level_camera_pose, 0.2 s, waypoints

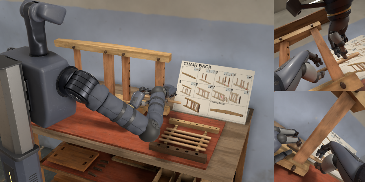R 160 863 1687, 19 88 44, 38 -48 79, 19, tips 15 30 124, 24 63 125, 6 64 125, -10 42 56, -22 42 51. L 66 875 1725, 65 33 68, -15 94 -31, 21, tips 15 -29 124, 24 -64 125, 6 -65 125, -10 -40 66, -22 -39 60. Base. Camera 1000, 0 43 90, 100 1 0
R540716672519588544538452579019t500500500i500500500m500500500r500500500l500500500 L516719681565533568485594469021t500500500i500500500m500500500r500500500l500500500 B500500500

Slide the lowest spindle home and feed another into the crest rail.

R546717662514593534540463584021t500498500i500501500r500499506l500498505 Lt500501500
